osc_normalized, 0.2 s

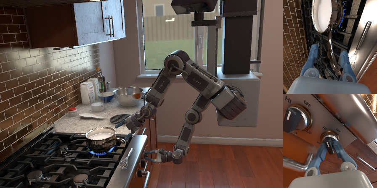R 455 -92 817, 100 2 0, 2 -58 82, 13. L 519 122 1065, 77 -4 -64, -63 15 -77, 58. Base. Camera 153 1145 1548, 24 -93 -27, -97 -23 -6

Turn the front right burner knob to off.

[0.000, 0.002, 0.001, 0.613, 0.013, -0.010, 0.99, 0.000, 0.000, 0.000, 0.000, 0.000, 0.000, -0.61, 0.000, 0.000, 0.000]
